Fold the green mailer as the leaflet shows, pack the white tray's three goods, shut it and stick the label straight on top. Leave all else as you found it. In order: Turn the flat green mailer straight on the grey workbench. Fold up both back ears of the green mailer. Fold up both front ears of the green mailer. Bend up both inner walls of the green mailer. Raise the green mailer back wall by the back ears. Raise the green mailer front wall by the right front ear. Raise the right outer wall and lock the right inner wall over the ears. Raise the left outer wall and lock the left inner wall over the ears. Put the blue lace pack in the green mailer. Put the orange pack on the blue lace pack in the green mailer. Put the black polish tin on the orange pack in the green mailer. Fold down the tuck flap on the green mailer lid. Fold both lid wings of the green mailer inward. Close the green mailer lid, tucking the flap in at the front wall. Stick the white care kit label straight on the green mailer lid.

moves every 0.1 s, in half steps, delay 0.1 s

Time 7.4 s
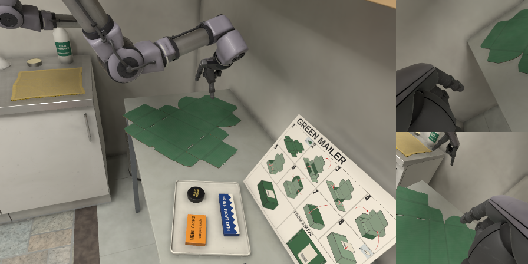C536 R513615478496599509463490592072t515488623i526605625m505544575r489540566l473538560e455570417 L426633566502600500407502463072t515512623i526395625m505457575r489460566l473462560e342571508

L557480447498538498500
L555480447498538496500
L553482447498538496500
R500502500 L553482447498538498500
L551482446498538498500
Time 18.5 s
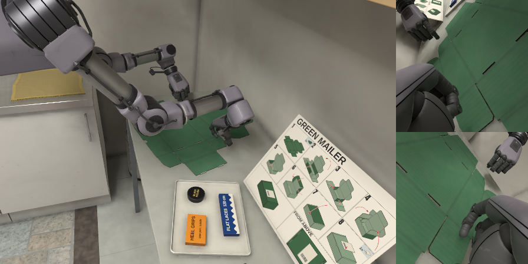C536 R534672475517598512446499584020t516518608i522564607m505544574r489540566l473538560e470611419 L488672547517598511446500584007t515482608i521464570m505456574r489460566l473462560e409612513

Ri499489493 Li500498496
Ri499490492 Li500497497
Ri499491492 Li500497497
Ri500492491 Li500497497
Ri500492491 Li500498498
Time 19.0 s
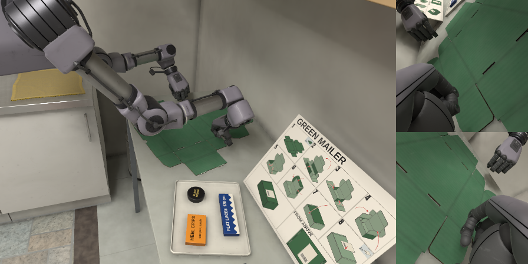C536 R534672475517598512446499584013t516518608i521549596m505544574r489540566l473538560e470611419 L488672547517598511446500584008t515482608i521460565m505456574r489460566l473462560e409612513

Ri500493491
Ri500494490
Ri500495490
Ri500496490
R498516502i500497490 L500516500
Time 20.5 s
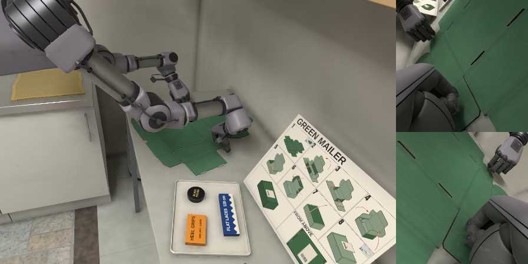C536 R534681476518598511446500584009t516519607i522542564m505544574r489540566l473538560e472609421 L489681546517598512446499584008t516481607i522459564m505456574r489460566l473462560e411610513

R484498517 L508498481
R487484511 L503484486
R489468509 L503466486
R491450515 L509450485
R486444523 L516446477
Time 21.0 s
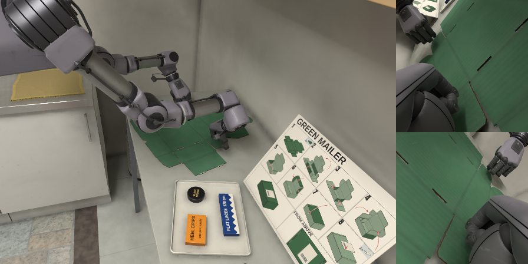C536 R532677478518598511446500584012t516516609i522542564m505544574r489540566l473538560e469610421 L490676543517598512446499584011t515484609i522459564m505456574r489460566l473462560e411612510

R479448532 L521448468498500500500
R472458538504498504500 L524456458494500497500
R468464545509498507500 L529464450489502493500
R463478549517496510500 L529478446483504488500
R461492551525494510500 L529492444480506482500
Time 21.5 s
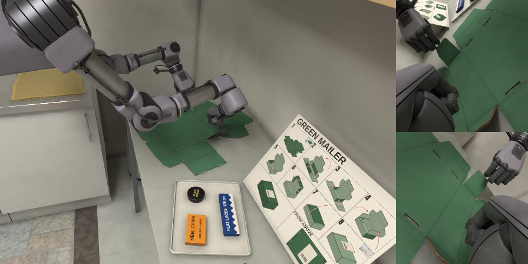C536 R525664489514597518445493583010t515518608i522542564m505544574r489540566l473538560e464611425 L497664533522597506447507585010t515482608i522459564m505456574r489460566l473462560e413612505

R466504545529494509500 L527506450480508478500
R468518541533492507500 L524518452480508472500
R473530534534490505500 L520530462483510470500
R475536528536490503500 L515538467483510468500
R482540520536490501500 L510540477483510470500
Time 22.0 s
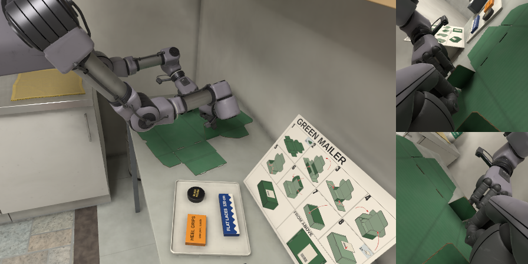C536 R518668499507590542441470575010t515518608i522542564m505544574r489540566l473538560e465612424 L503668522541590489458530586009t515482608i522459564m505456574r489460566l473462560e412613506

R489544511534488501500 L503544484483512470500
R496536504528492503500 L501536492486510475500
R500516500
hold
R494504497500498500500
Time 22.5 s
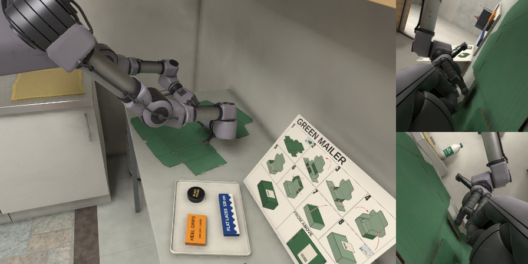C536 R516675502503579561437454562008t515519608i522542564m505544574r489540566l473538560e473607423 L505675519557579477471546584008t515481608i522459564m505456574r489460566l473462560e414609513

L498504498
hold
hold
R498488500486504499500 L498488500507496513500
R500472498472508497500 L496472504514490523500
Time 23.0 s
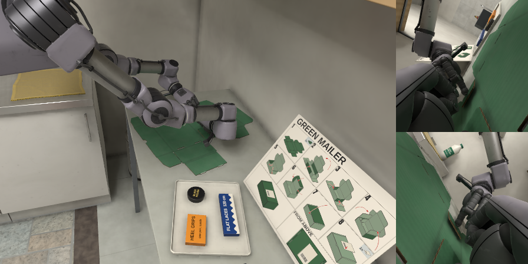C536 R516674502504581558437457564009t515519608i522542564m505544574r489540566l473538560e471608423 L505674519554581479468543585008t515481608i522459564m505456574r489460566l473462560e413610511

R507462489466512497500 L493462511518488528500
R518458480466512497500 L490460525517488530500
R529456467464512497500 L482456541517488532500
R528462452464510497500 L468462547517490530500
R510476433468506499500 L442474537515492530500
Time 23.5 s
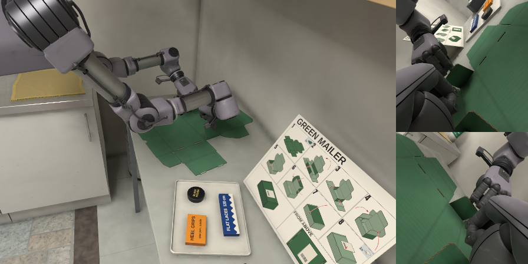C536 R521663492511595527443483581009t515518608i522542564m505544574r489540566l473538560e463613424 L498663528530596499450516585009t515481608i522459564m505456574r489460566l473462560e411614504

R486490416472504501500 L418488521512496527500
R462504408474504504500 L401502503506498525500
R452508409477504506500 L396508495504498522500
R447514415481502506500 L401514489502498518500
R444518415485500507500 L400520479501498516500
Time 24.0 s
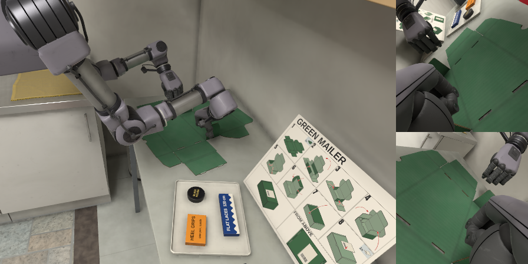C536 R512664471509599509446497584009t515518608i522542564m505544574r489540566l473538560e452620414 L475664529512599504446503584009t515481608i522459564m505456574r489460566l473462560e397621499

R435526422489500507500 L400526471499500514500
R430530427491500507500 L405530467497500512500
R428530431493500507500 L409530466495500510500
R428532433495498510500 L409532464493500507500
R439538444495498508500 L423538467495500506500
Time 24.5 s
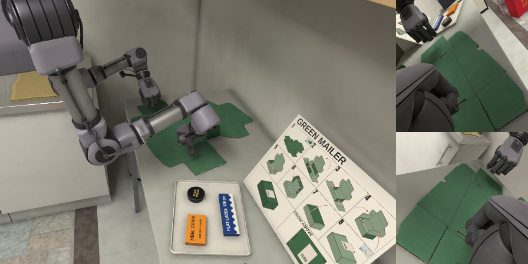C536 R494672451502600502446500584009t515518608i522542564m505544574r489540566l473538560e436626399 L449671520503600502446500584009t515481608i522459564m505456574r489460566l473462560e377626491

R451546459495500506500 L442546473497500506500
R471544483 L474544480
R486540503 L497540486
R493524513 L509524487
R493506515 L511506487
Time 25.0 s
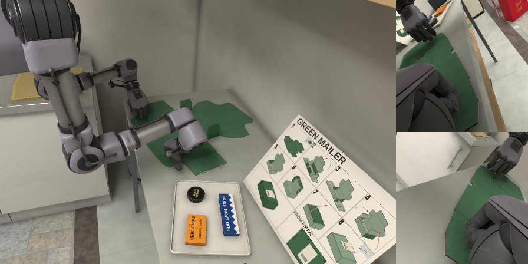C536 R486681447500600500446500584009t516518607i522542564m505544574r489540566l473538560e430627396 L442681515500600501446499584009t516482607i522459564m505456574r489460566l473462560e371627486

R491492511 L505490488
R491476507 L503476490
R493458511 L507458489
R490448517 L514448483
R485446529 L518446476498500500500
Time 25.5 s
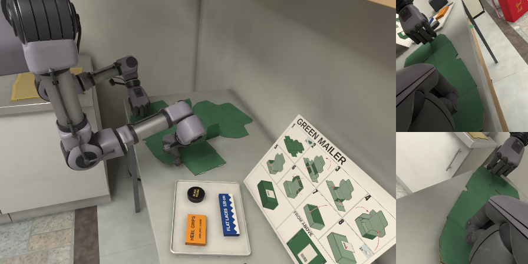C536 R484674449500600500446500584012t516516610i522542564m505544574r489540566l473538560e428627399 L444674512500600501446499584012t516484610i522459564m505456574r489460566l473462560e373627483

R479452534504500502500 L523452468496500500500
R474456544507500507500 L528458458490502497500
R470468547513500513500 L530468453485502493500
R467482551519498516500 L533482449479500490500
R465498549522498518500 L533498447475500486500
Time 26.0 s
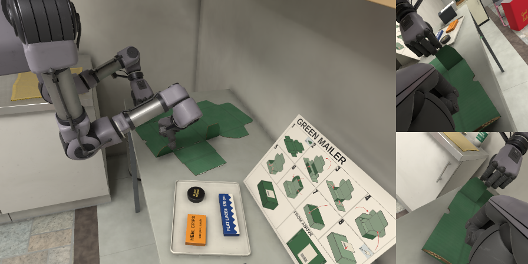C536 R478663459494600507446491584009t517518607i522542564m505544574r489540566l473538560e424625407 L450663503504600493446508584009t517482607i522459564m505456574r489460566l473462560e379626476

R468516547525500516500 L531516451473500484500
R470532543527500514500 L526532454474500482500
R473538536529500515500 L522536462474500482500
R481536530531500517500 L519536470472500479500
R488542521530500519500 L512542481470500479500
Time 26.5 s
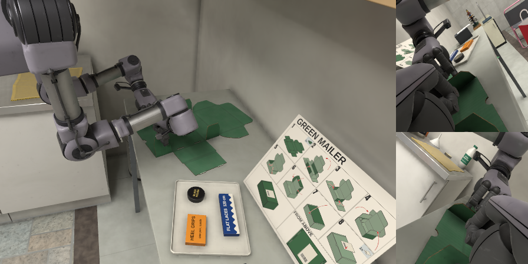C536 R471669471481594530449465579009t516518608i522542564m505544574r489540566l473538560e424626404 L458669491519594470450535579009t515482608i522459564m505456574r489460566l473462560e376626478

R493544511528500519500 L507544489472500481500
R498528504519502512500 L502528496481500488500
hold
hold
L500506498
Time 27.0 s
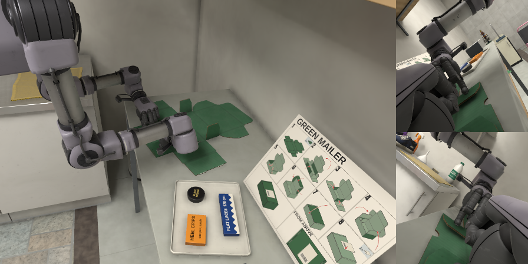C536 R470674473474587542453451573008t516519608i522542564m505544574r489540566l473538560e428627399 L459674489526587458453549573008t516481608i522459564m505456574r489460566l473462560e374627484

R498502500500498500500 L500502498502500500500
R498488498489498493500 L498488498511500507500
R501470494477500486500 L494470503523500514500
R510456481470500481500 L486456519530500519500
R521454468468500479500 L479454532532500521500
